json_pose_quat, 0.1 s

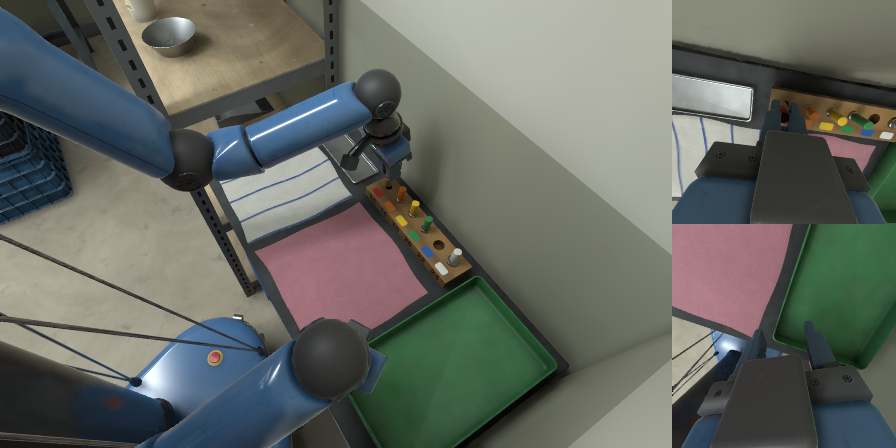R 413 -143 88, 22 17 -96, 63 -78 1, 56. L 634 181 76, 24 4 -97, 16 -99 0, 14. Base. Camera 340 -272 695, 19 51 -84, 93 -37 -1
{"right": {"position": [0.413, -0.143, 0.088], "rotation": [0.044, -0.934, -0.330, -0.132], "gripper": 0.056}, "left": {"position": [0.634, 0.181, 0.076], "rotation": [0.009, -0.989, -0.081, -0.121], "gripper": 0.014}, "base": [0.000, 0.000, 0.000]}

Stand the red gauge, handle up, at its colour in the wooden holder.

{"left": {"position": [0.634, 0.181, 0.071], "rotation": [0.010, -0.989, -0.081, -0.121], "gripper": 0.008}}
